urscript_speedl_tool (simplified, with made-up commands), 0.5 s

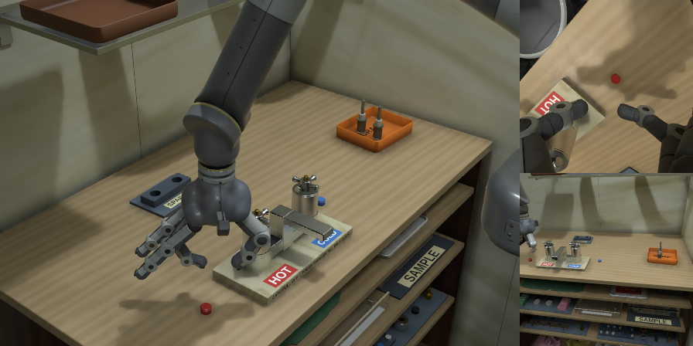R -72 774 1009, -3 100 0, -99 -3 -11, 40, tips 0 -38 163, 30 125 157, 0 25 160, -30 125 157. Camera 860, 0 51 86, 100 0 0

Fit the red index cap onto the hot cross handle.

speedl(in_tool([0.028, 0.025, 0.053, -0.02, -0.01, 0.00]), a=5)
rq_move(201)
set_thumb([0.000, 0.004, 0.001])
set_index([0.000, 0.000, 0.000])
set_middle([0.000, -0.005, -0.001])
set_ring([0.000, -0.003, 0.002])
